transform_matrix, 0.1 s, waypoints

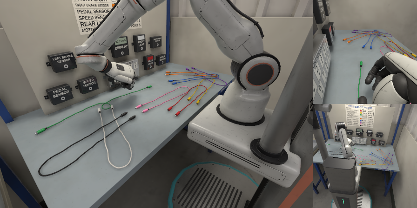R 641 112 74, 45 -25 -86, -50 -87 0, 20, tips 24 38 155, 24 96 157, 9 62 105, -14 57 94, -30 55 84. Base. Camera -22 587 422, 57 -64 -52, -76 -65 -2
matrix: 0.743 -0.499 0.447 0.641 -0.430 -0.867 -0.252 0.112 0.513 -0.005 -0.858 0.074; gripper: 0.020; thumb: 0.024 0.038 0.155; index: 0.024 0.096 0.157; middle: 0.009 0.062 0.105; ring: -0.014 0.057 0.094; little: -0.030 0.055 0.084
base: 0.000 0.000 0.000

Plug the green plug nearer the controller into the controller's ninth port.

matrix: 0.602 -0.713 0.358 0.635 -0.609 -0.701 -0.371 0.027 0.516 0.005 -0.857 0.069; thumb: 0.024 0.037 0.155; middle: 0.009 0.061 0.105; ring: -0.014 0.058 0.094
